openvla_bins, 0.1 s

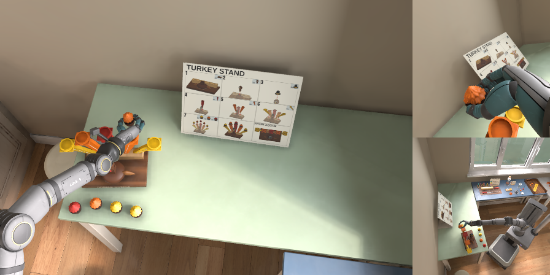R -257 -61 1397, -19 -58 79, 98 -21 8, 31, tips 13 16 105, 18 59 106, 3 60 105. Base. Camera 1474, -2 -43 -90

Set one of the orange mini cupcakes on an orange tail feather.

128 134 127 125 130 128 90 128 128 128 128 128 128 128 128 128 128 128 128
